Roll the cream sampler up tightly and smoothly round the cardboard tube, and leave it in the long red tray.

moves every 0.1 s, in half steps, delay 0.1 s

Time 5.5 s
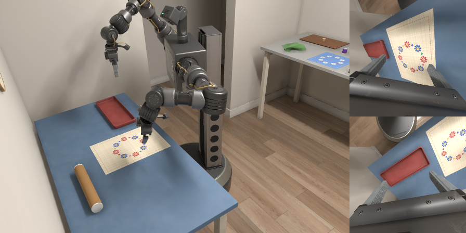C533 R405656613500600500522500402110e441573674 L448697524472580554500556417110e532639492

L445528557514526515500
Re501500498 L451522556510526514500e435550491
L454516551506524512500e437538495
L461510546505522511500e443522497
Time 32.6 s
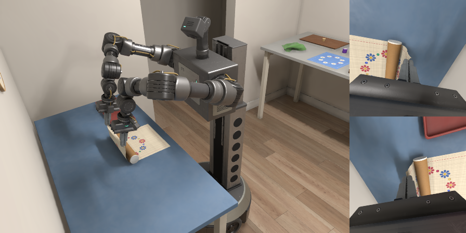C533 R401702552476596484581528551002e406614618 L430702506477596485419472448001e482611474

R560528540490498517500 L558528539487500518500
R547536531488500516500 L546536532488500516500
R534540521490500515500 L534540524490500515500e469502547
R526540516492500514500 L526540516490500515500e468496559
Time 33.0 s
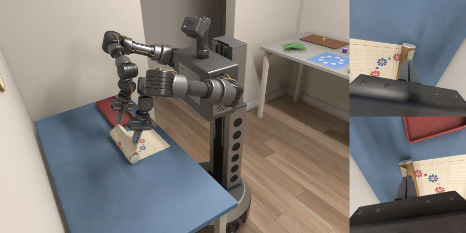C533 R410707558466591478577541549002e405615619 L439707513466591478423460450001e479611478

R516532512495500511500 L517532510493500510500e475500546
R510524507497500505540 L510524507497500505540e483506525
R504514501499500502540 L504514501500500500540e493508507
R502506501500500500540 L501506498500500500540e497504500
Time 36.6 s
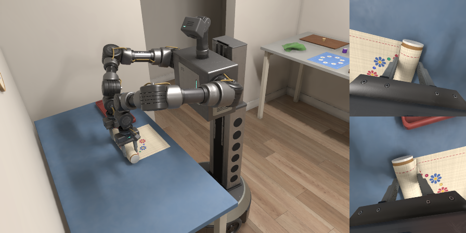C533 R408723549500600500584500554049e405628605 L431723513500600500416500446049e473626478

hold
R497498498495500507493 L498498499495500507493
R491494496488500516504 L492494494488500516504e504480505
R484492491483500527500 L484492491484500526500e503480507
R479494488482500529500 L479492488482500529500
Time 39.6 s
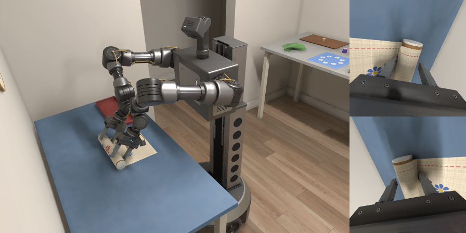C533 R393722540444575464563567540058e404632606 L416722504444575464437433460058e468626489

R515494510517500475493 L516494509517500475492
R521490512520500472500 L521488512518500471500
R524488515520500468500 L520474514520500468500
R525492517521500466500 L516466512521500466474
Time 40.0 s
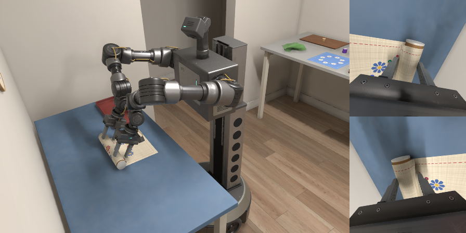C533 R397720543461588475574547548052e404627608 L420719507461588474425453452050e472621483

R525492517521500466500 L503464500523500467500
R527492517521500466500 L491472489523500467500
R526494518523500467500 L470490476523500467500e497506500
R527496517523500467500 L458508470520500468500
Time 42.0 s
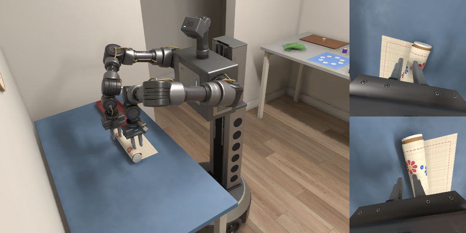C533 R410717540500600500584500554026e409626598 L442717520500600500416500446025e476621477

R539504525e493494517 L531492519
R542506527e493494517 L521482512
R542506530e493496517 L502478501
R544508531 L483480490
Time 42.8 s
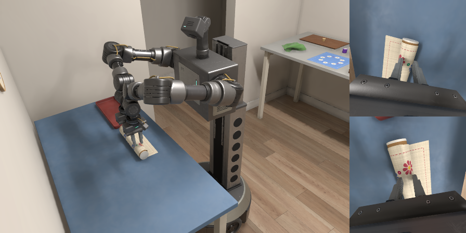C533 R426717550499600499584501554026e407624603 L440713519500600500416500446025e477618476

R544506531 L502522501
R542506530 L513522509e496506502
R541506529 L525514517
R536502525 L529504521
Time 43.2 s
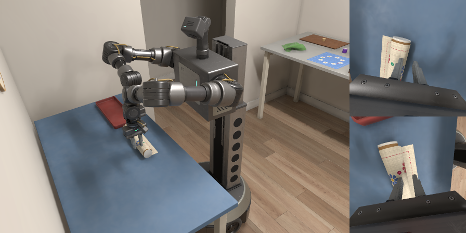C533 R435717556499600500584501554026e406624604 L441717519500600500416500446025e476621477

R529492518e504486501 L537506524
R521482512501500498500 L542506527
R509474504506500492500 L544508528
R499472494509500484540 L541510529
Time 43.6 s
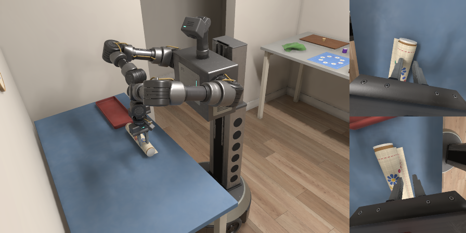C533 R441714559502600501584498554026e407621605 L450717525500600500416500446025e476620477

R488476486512500479540 L533508523
R482484480514500480540 L525506517
R477490474515500479540 L517506510
R476494471514500480533e515498469 L509504504501500498497
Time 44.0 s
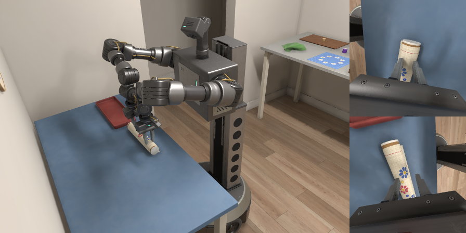C533 R437710556516598510583481553056e408621604 L455718528499600500416499446026e476620478

R483496478509500487500e513492478 L503504502501500498496
R492498490e507492490 L502506501501500498490
L502506501
L502508501500502500508
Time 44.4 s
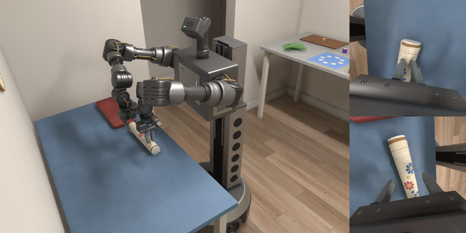C533 R435710553522597514581474552074e409620601 L455717528500600500416500446017e476620478

hold
hold
hold
L502506501
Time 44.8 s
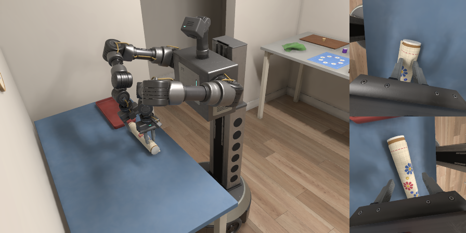C533 R435710553522597514581474552074e409620601 L455717528499600500416499446026e476620478

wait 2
R502500501 L507506505
R505500503 L513506509
R510500507 L522506513500500497500
R511500508 L526508516
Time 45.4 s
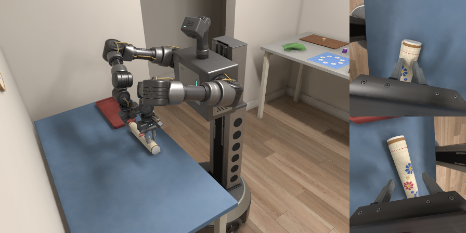C533 R436710554521597514581474552074e409620601 L457717529499600500416499446026e475620478

R510500507 L524510515
R508502503 L519510511
R503512500500496500500 L511512505
R498524499500494500500
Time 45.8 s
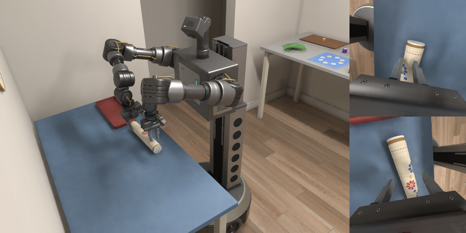C533 R438711555521597514581474553074e409621601 L460717532499600499416499446025e475619480

R500538500500494500500 L503512500
R502544501501496498483
R505546503
R507542505 L503508500
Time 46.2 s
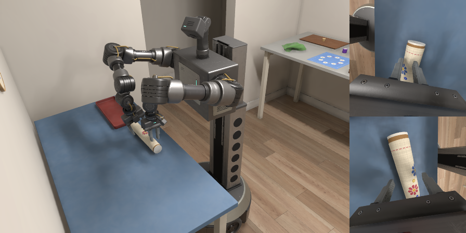C533 R438718555521596515579474555066e408625600 L460717532499600499416499446025e475619480

R507532505 L503496500
R505520503 L501484498e508482499
R502510501 L500484500
L500490500
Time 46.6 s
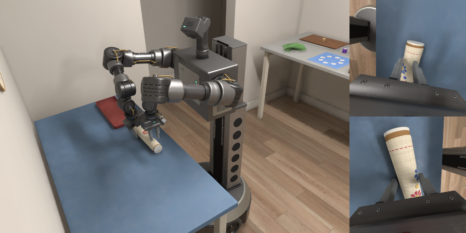C533 R439724556522596515579473555057e407631599 L460714532500600499416500446025e476617480

hold
R500500500499500502487
L500500500
hold
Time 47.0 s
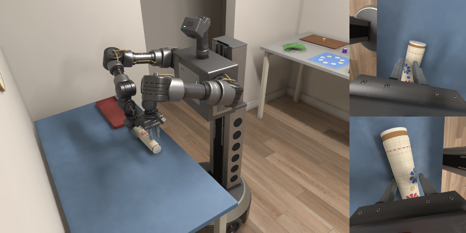C533 R439724556521597515579474555052e407630599 L460714532500600500416500446025e476617480

hold
hold
hold
R498486503501500498494 L505476493
R497470508 L509450487500500500534
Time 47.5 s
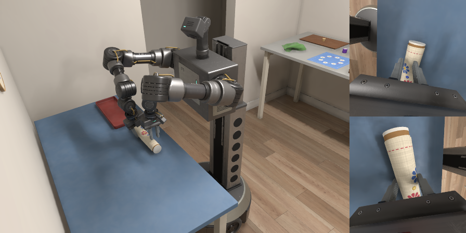C533 R439724556521597515579474555050e407630599 L460714532500600500416500446025e477615479

R495452511e499460522 L515434479
R493446517e500456527 L518438471
R485452524499500502500e496462537 L518450457
R477466533498500503500e491472545 L519462442
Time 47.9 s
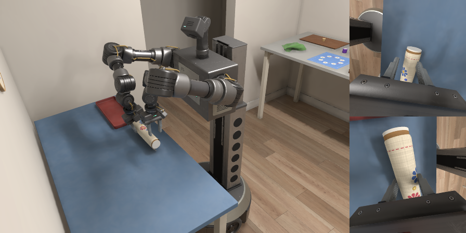C533 R438714559521597515579474555050e407622605 L463701527500600500416500446059e486606473

R465474549495500507500e484474564 L520472431
R453478567493502510500e481474587 L522476427
R444482583491502513500e482478602 L519482438
R440484592490502515500e485480614 L515486452
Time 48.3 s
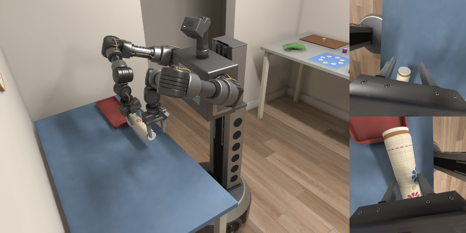C533 R432710568517598512580479556050e405618615 L467696514500600500416500446059e495604464

R436486594490502515500 L508494471
R436490594490502515500 L502498487
R439494589491500516500 L500500497500500500500
R441498588491500516500
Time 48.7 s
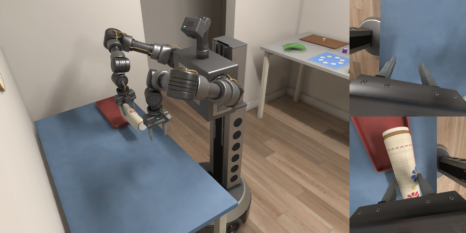C533 R419707586507600504583492556050e402616640 L469694507500600500416500446059e501604459

R442500586492502514500e512510611
R441506588491502513500e519518616
R439508589491502513500e525526618
R438512591491502513500e530536617
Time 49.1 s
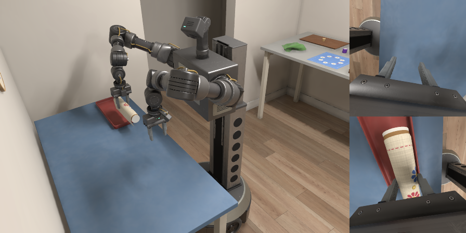C533 R407707604497600498583504555050e405618663 L469694507500600500416500446059e502604459

R441512588492502514500
R444512583492502514500
R451512573494502513500
R459510562495500511500
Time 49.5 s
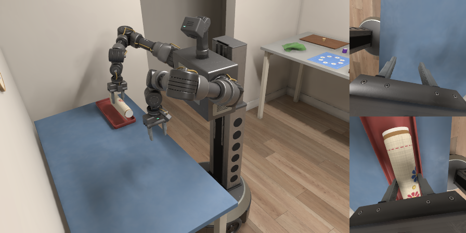C533 R395710622487599491583515554050e412626686 L469694507500600500416500446059e502604459

R469508544495500507500
R480504528497500505500
R491502513
hold
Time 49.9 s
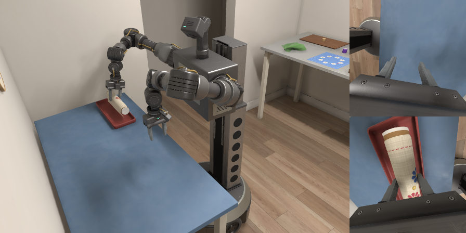C533 R388712633482598488582522553050e418633697 L469694507500600500416500446059e502604459

hold
hold
hold
R495510497
R490522493
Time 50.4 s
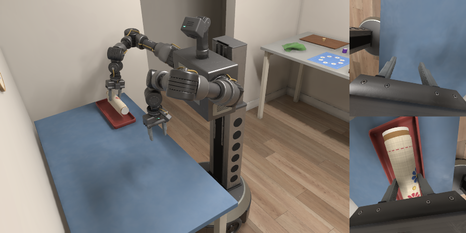C533 R388712633482598488582522553050e418633698 L469694507500600500416500446059e501604459

R484532488
R476534485e483502476
R469528481
R465522477
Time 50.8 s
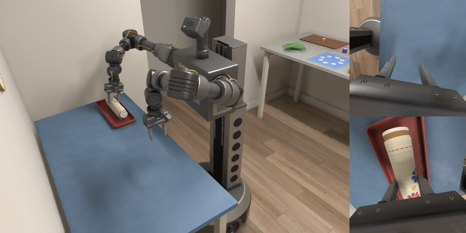C533 R384718631482598488582522553050e414634693 L469694507500600500416500446059e501604459

R464516475
R466512476
R472508480
R480506486
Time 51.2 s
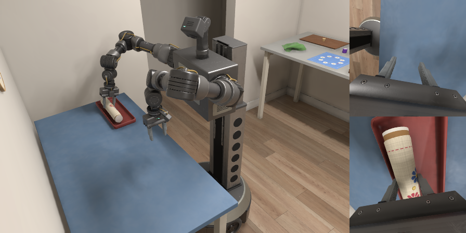C533 R376722626482598488582522553050e410634687 L469694507500600500416500446059e501604459

R486504492
R492502494500500500510
R497500498500500500509
hold
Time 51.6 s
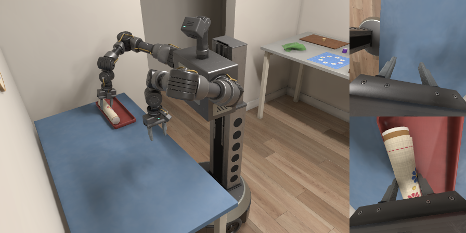C533 R374723624482598488582522553054e409635685 L469694507500600500416500446059e501604459

hold
R500500500
hold
hold
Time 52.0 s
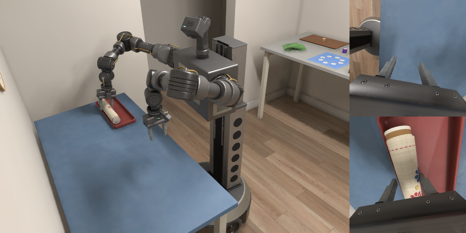C533 R374723624482598488582522553059e409635685 L469694507500600500416500446059e501604459

R503490502
R505476503500500500518
R508458506
R511442505
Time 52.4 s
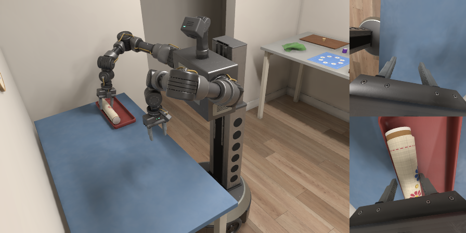C533 R374721624482598488582522553059e410634686 L469694507500600500416500446059e501604459

R514430508e517464514
R516422509
R515416510
R516418509e522456511
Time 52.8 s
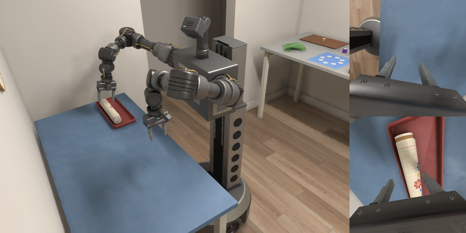C533 R377707626481598488582522553077e413628689 L469694507500600500416500446059e501604459

R511432508e521454508
R508448506
R505472503
hold
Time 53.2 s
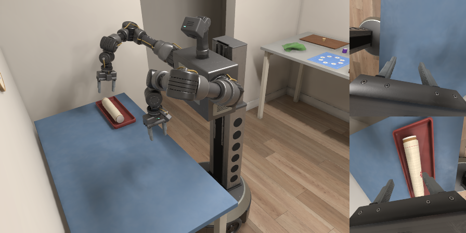C533 R379692628481598488582522553077e417619691 L469694507500600500416500446059e501604459

hold
hold
hold
hold
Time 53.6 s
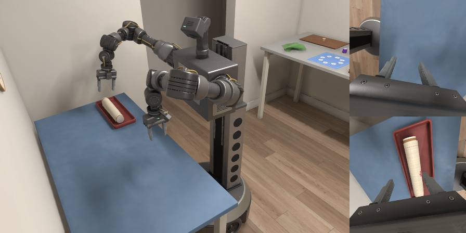C533 R379692628482598488582522553077e417619691 L469694507500600500416500446059e501604459

hold
hold
hold
hold
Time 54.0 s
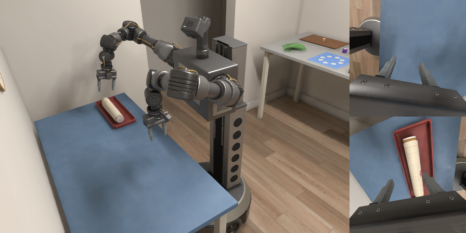C533 R379692628482598488582522553077e417619691 L469694507500600500416500446059e501604459

hold
hold
hold
hold
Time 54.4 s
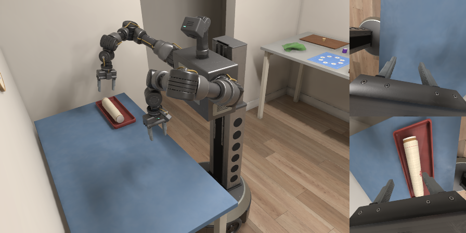C533 R379692628482598488582522553077e417619691 L469694507500600500416500446059e501604459

done
